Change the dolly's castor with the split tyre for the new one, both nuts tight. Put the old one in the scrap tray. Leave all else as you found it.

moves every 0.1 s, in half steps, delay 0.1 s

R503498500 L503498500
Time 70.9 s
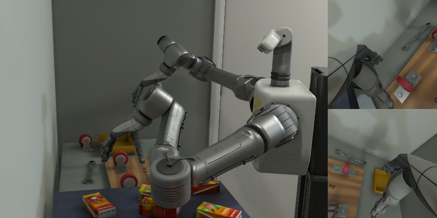C514 R489599670500600500401500513104t509490633i525612635m507613635r489613631e548572744 L472623578500600500599500486104t509510633i525388635m506387635r489387631e510606492

R503496500 L503496500
R501490498e498494499 L503490500e499494502
R501482498e498484499 L501482498e500484500
R503474500e498476499 L501474498e502476501
R503466500e497470500 L503466500e502470501
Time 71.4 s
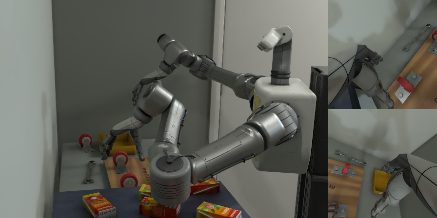C514 R489597670500600500401500513104t509490633i525612635m507613635r489613631e548570744 L472621578500600500599500486104t509510633i525388635m506387635r489387631e510604492

R503458500e498464499 L503460500e499462502
R503452500e497462497 L503454500e496458502
R501450498e495462496 L503450500e496458502
R501456498e497462497 L501454498e497462503
R503464500e498468499 L501464498e499468502
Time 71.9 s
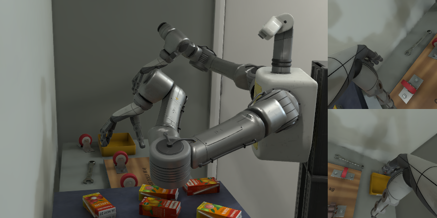C514 R489584670500600500401500513104t509490633i525612635m507613635r489613631e548558743 L472608578500600500599500487104t509510633i525388635m506387635r489387631e509591493

R503470500e497474500 L503470500e500472503
R503462500e497466500 L502462501e500464503
R503456500e498460499 L502456501e499458502
R504458498e498462499 L503458500e500462500
R501462498e498464499 L504462498e500464500
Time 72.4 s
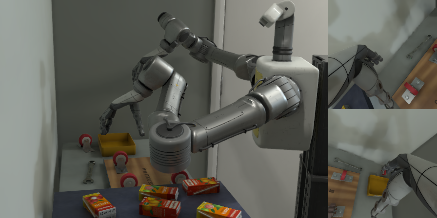C514 R489575671500600500401500513104t509490633i525612635m507613635r489613631e548550743 L472599578500600500599500486104t509510633i525388635m506387635r489387631e509583493

R501466498e498468499 L503466500e500468500
R503466500e498470499 L501464498e500468503
R503462500e497466500 L501462498e502466501
R503458500e498460499 L503458500e500460500
R503458500e498462499 L503458500e499460502
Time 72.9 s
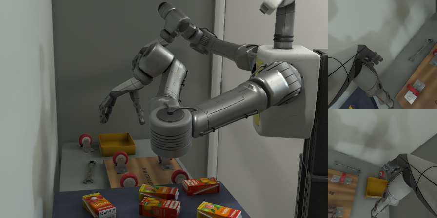C514 R489565671500600500401500513104t509490633i525612635m507613635r489613631e548540743 L472589578500600500599500486104t509510633i525388635m506387635r489387631e509573493

R503458500e497464497 L503458500e499462502
R501460498e497464497 L503460500e499464502
R501464498e497468497 L503464500e499468502
R503468500e497472500 L501468498e502470501
R503462500e497466500 L501462498e502464501
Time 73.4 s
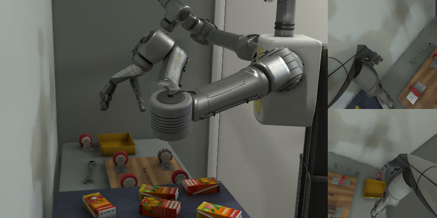C514 R489554671500600500401500513104t509490633i525612635m507613635r489613631e548528743 L472578578500600500599500486104t509510633i525388635m506387635r489387631e509561492

R504454498e498458499 L503454500e499456502
R504458498e498462499 L503458500e499462502
R503460500e497466497 L503460500e499466502
R501462498e497466497 L503462500e499466502
R501464498e497468497 L503464500e500468500
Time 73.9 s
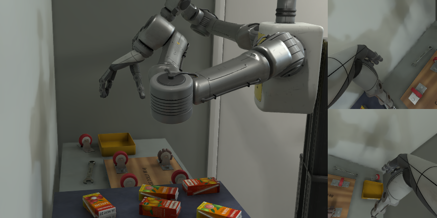C514 R489543670500600500401500513104t509490633i525612635m507613635r489613631e548517743 L472567578500600500599500486104t509510633i525388635m506387635r489387631e509550493

R503464500e497470500 L503464500e500466500
R503460500e498464499 L503460500e500462500
R503460500e498464499 L503460500e499464502
R503464500e498468499 L503464500e499468502
R503466500e498470499 L501466498e502470501
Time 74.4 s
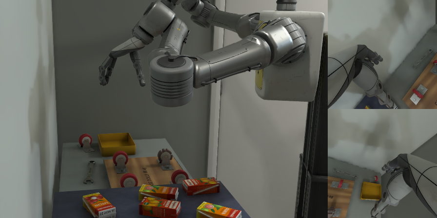C514 R489533671500600500401500513104t509490633i525612635m507613635r489613631e548507743 L472557578500600500599500486104t509510633i525388635m506387635r489387631e509540493

R503462500e497466500 L501462498e502464501
R504462498e497462500 L503462500e503462500
R504468498e498466499 L504470498e503468500
R504476498e498478499 L504478498e502478501
R501486498e498490499 L503486500e500488500
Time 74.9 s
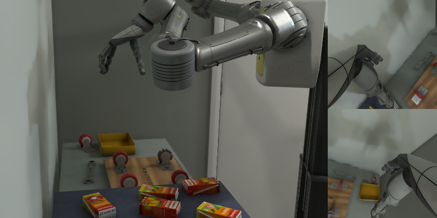C514 R489525670500600500401500513104t509490633i525612635m507613635r489613631e548498744 L472549578500600500599500486104t509510633i525388635m506387635r489387631e510532492

hold
hold
hold
hold
R506496499
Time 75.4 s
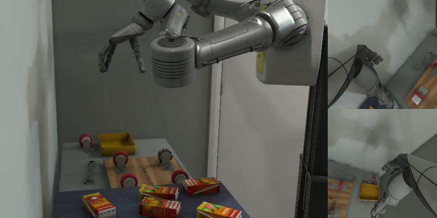C514 R488525670500600500401500513104t509490633i525612635m507613635r489613631e548497744 L472549578500600500599500486104t509510633i525388635m506387635r489387631e510531492

B501500505
B503500518
B506500535
B509500550
B510500560
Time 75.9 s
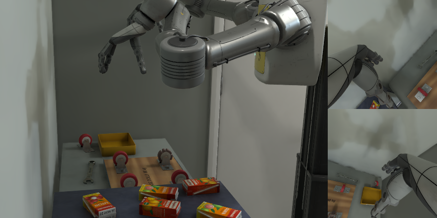C514 R483524662500600500400500506104t509490633i525612635m507613635r489613631e540497740 L472548568500600500600500494104t509510633i525388635m506387635r489387631e515531487

B511500565
B511500564
B510500557
B507500546
B505500531
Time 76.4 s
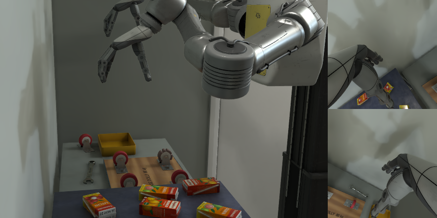C514 R466525627500600500402500482104t509490633i525612635m507613635r489613631e500497716 L479549534500600500598500518104t509510633i525388635m506387635r489387631e542531465

B502500513
hold
hold
B500500500
R502500494497498500500
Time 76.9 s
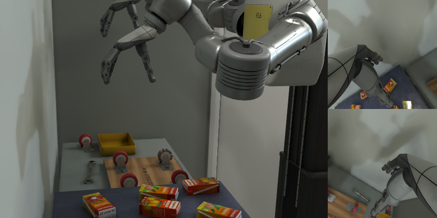C514 R465524625500600500402500479104t509490633i525612635m507613635r489613631e497497713 L480548532500600500598500520104t509510633i525388635m506387635r489387631e545531463

R504504483493496496500
R509506474487496494500
R513506469481494495500
R516506462475492492500e499524502
R521504453468490489500e500528503
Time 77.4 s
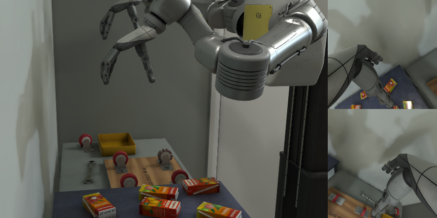C514 R467526618504599489403501475104t509490633i525612635m507613635r489613631e497501713 L480548531500600500598500520104t509510633i525388635m506387635r489387631e545531463

R525502445462490487500e500538503
R526496441456490484500e501544506
R528488438450490482500e505550507
R529476436444492477500e505556504
R530462439438494475500e508560506
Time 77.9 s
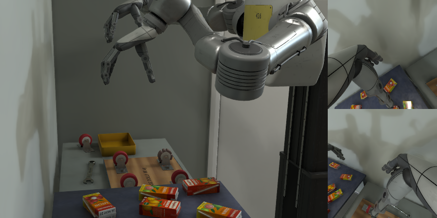C514 R475524599523583449407504464104t509490633i525612635m507613635r489613631e497513715 L480548531500600500598500520104t509510633i525388635m506387635r489387631e545531463

R526448449432498472500e514564509
R520434460426500470500e518572510
R509420476422502466500e522576511
R493410496417506462500e526578509
R478406518412510459500e531582507
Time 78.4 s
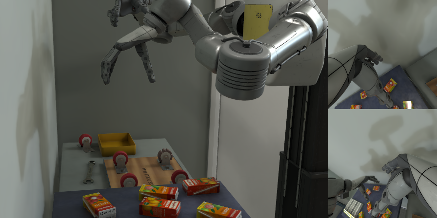C514 R479505588539531413408505461104t509490633i525612635m507613635r489613631e501526717 L480548531500600500598500520104t509510633i525388635m506387635r489387631e545531463

R468412536412514453500e533586504
R462430549410512446500e534590494
R458454554408510439500e532598483
R448486556407508431500e531604469
R442516561408508424500e533604460
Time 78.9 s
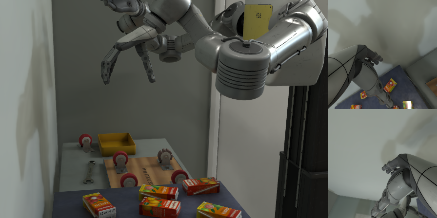C514 R468483600521442421410520461104t509490633i525612635m507613635r489613631e510547718 L480548532500600500598500520104t509510633i525388635m506387635r489387631e545531463

R435550569407510421500e538602457
R429586576410516418500e544600453
R434620583413520417500e551596451
R441658584412522412500e556590451
R451696587401524403500e560584449
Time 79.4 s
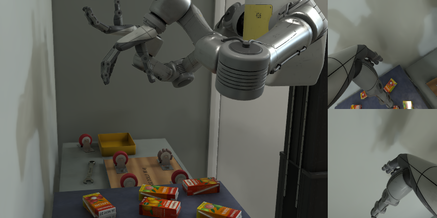C514 R445509626447415499431544443104t509490633i525612635m507613635r489613631e525577706 L480548531500600500598500520104t509510633i525388635m506387635r489387631e545531463

R468720580387524399500e559574448
R489722564382526405500e555562449
R511710543387530417500e548550454
R529686524395534429500e539540462
R539660509403538438500e531532466
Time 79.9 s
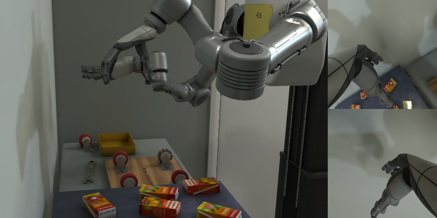C514 R442569643421512560443520420104t509490633i525612635m506613635r489613631e540592695 L480548531500600500598500520104t509510633i525388635m506387635r489387631e545531463

R543632499411540447500e525524469
R539608493421540458500e520518475
R534586487428540464500e515514482
R528568485433538468500e510510485
R524556484439538473500e509508486
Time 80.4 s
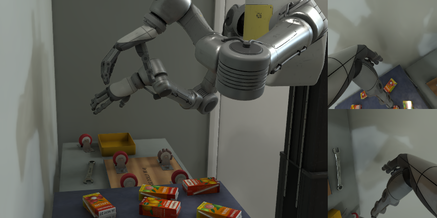C514 R452599641457575550421495439104t509490633i525612635m506613635r489613631e545597690 L480548531500600500598500520104t509510633i525388635m506387635r489387631e545531463

R523546485447536477500e507508488
R520538485454534477500e506506489
R520532485460532480500e505504491
R517526486466530482500e505504491
R515522489472524484500e504504493
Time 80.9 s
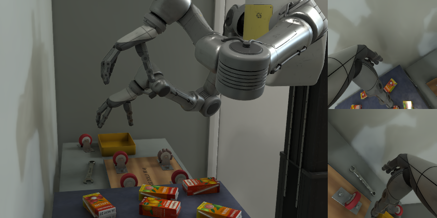C514 R459612635489598516404494474104t509490633i525612635m506613635r489613631e549599687 L480548531500600500598500520104t509510633i525388635m506387635r489387631e545531463

R513516490475520487500e502502494
R512512492480518489500e501502496
R508508494488514493500e498502496
R505504497493508496500
hold
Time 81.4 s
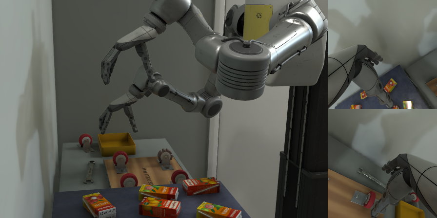C514 R461616632500600501401500488104t509490633i525612635m506613635r489613631e550600686 L480548531500600500598500520104t509510633i525388635m506387635r489387631e545531463

R502498501498500499500
hold
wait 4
R504498501
hold
hold
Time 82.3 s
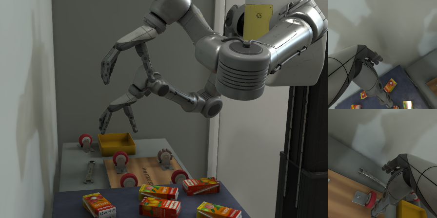C514 R462616632500600500401500489104t509490633i525612635m506613635r489613631e550600686 L480548531500600500598500520104t509510633i525388635m506387635r489387631e545531463

hold
Rm500499500
Ri497500500m499484499r500491501
Ri494500500m498457486r499460495
Ri493500499m499441461r500434467
Ri494500499m501453449r500443446
Rm502478460r502471451
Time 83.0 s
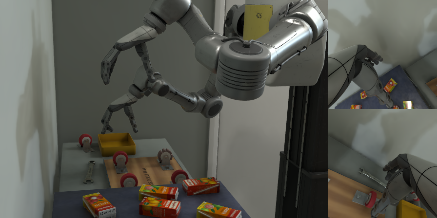C514 R462616632500600500401500489079t509490633i519612634m505559610r487557614e550600686 L480548531500600500598500520104t509510633i525388635m506387635r489387631e545531463

Rm501495481r501494473
Rr501500490
Rr500501495
Rr500501497
Li498500500m499510500r500504501
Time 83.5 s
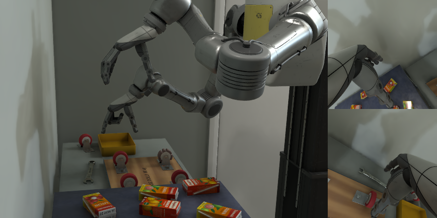C514 R462616632500600500401500489074t509490633i516612634m506547581r489543573e550600686 L480548531500600500598500520104t509510633i525388635m506387635r489387631e545531464

Rr500500499 Li495500500m499537491r499525499
R502498501 Li493500500m499559467r499561478
Li494500500m501551450r500564450
Li496500500m501528459r502540444
Lm501508477r502511461
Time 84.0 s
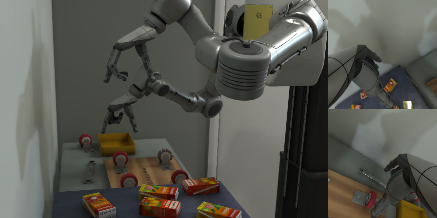C514 R462616632500600500401500489074t509490633i516612634m506547581r489543571e550600686 L480548531500600500598500520077t509510633i518388635m505445605r488446610e545531463

Lm501501491r501501488
Lm500500496r500500496
Lm500500498
Rt500502501i500498501
R500500500t501506501i500491502
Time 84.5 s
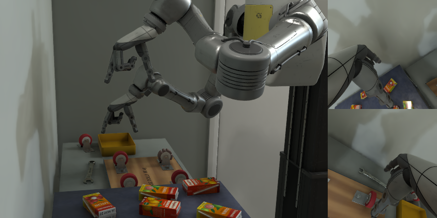C514 R462616632500600500401500489073t509490633i516612634m506547581r489543571e550600686 L480548531500600500598500520073t509510633i516390635m507453580r489457572e545531464

R497502500t501509501i500487502
R492508501t501510500i500486500
R486518501t501507500i500490498
R479526501i500491495
R470532501t500502498i500491492
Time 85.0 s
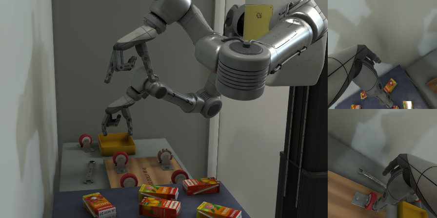C514 R458620632501600500401501489052t511502634i516593634m506547581r489543571e549600685 L480548531500600500598500520073t509510633i516390635m507453580r489457572e545531464

R466536500t501506499i500490490
R463540501t502509496i501490492
R462542502500500503500t502510493i501490496
R462544502t503510490i501490499
R463546501t502510492i500495500
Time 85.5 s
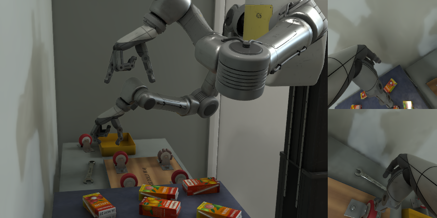C514 R448630632501600500401501489034t513513629i517578623m506547581r489543571e546599683 L480548531500600500598500520073t509510633i516390635m507453580r489457572e545531464

R463544501t502510495i500496500
R463544501t501509498
R465544502t501507499
R466542500t501506500
R470542501t499500500i501495499m500500499
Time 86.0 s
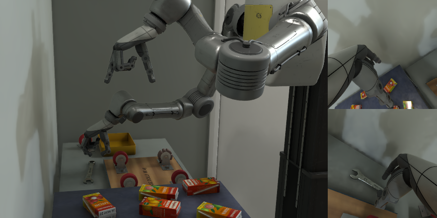C514 R438643632501600500401501489018t516526622i517573623m506547581r489543571e540598679 L480548531500600500598500520073t509510633i516390635m507453580r489457572e545531463

R476536501t500507498i502488496m500500497r500500497e477492487
R483530499t500502500i500500501m501500500r501500500e482494488
R490522500i499504501m500500501r500500501e489498488
R494512501e492498491
R499504502502502501500e494498495
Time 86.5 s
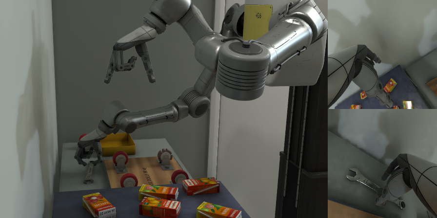C514 R432652632500600500401500489013t516530622i518572623m507547580r489543571e536597676 L480548531500600500598500520073t509510633i516390635m507453580r489457572e545531463

hold
hold
hold
R502504501
R502508501
R502516501
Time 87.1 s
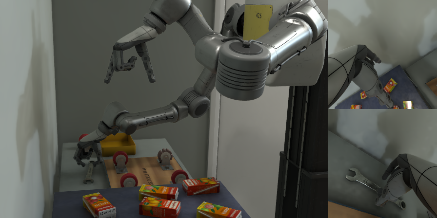C514 R432653632500600501401500489014t516529622i518572623m507547580r489543572e536597675 L480548531500600500598500520073t509510633i516390635m507453580r489457572e545531463

R503522500
R503524500
R502522501
R502518501
R502512501
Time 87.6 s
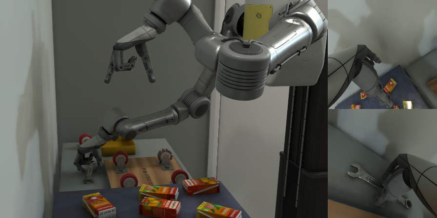C514 R432659632500600501401500490014t516529622i518573623m507547580r489543572e536597674 L480548531500600500598500520073t509510633i516390635m507453580r489457572e545531463

R502508501
R503504500
Ri500500501
hold
Rt500501500
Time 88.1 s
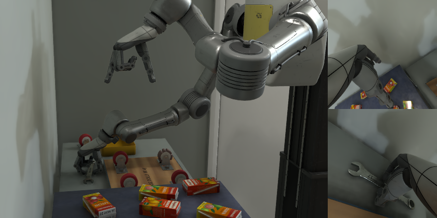C514 R432661632499600501401499489014t516530622i518572623m507547580r489543572e536598673 L480548531500600500598500520073t509510633i516390635m507453580r489457572e545531463

Rt501505500i501496501
hold
Rt501505500i501496500
Rt501505500i500495500
Rt501505500
Rt501504500i500496501
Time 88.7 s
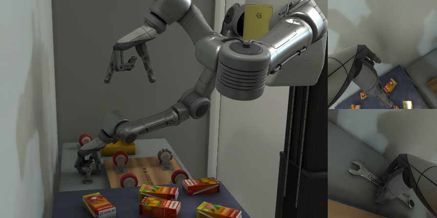C514 R432661632499600501401499489005t517536622i519567623m507547580r489543572e536598673 L480548531500600500598500520073t509510633i516390635m507453580r489457572e545531463

Rt500501499i500499499r500500499
Rt500504498i500496498m500500497r500500497
Rt500504498
Rt500505499m500500496r500500497
R503502503t500504499i501496499m500500497r500500497
Rt500504499m500500497r500500497
